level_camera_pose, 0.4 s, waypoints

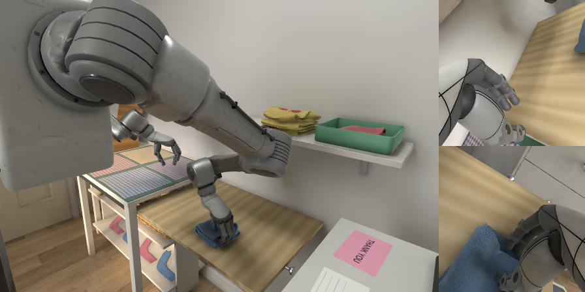R 18 545 760, -2 99 13, 66 11 -74, 37, tips 14 24 134, 25 77 135, 6 78 135, -11 79 132. L -212 388 1033, 12 98 13, -99 13 -10, 31, tips 15 -27 135, 25 -74 135, 7 -74 135, -11 -75 132. Base. Camera 1299, 1 29 96, 100 -2 0
R505636440498599513566511426037t500500500i500500500m500500500r500500500 L447597508512598513401513490031t500500500i500500500m500500500r500500500 B500500500

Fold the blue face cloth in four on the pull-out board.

R504636440499599512566509425034t500503499i500499500m500497500r500496500
